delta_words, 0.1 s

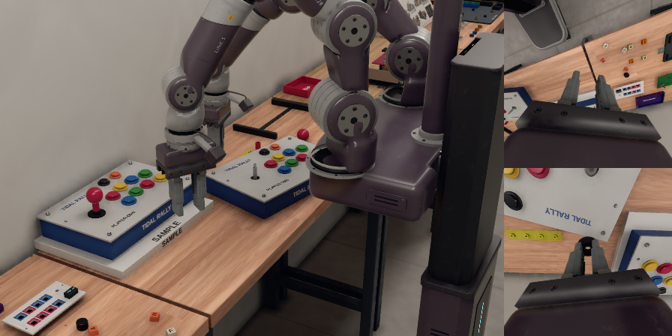R -98 775 1684, -2 100 0, -30 0 -95, 18. L -121 644 1149, 0 100 0, -87 0 -50, 32. Base. Camera 893, 0 44 90, 100 1 0

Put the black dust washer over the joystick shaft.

R right 43 up 17 near 26 ccw 1 close 18 L right 0 tipaway 0 B500500500
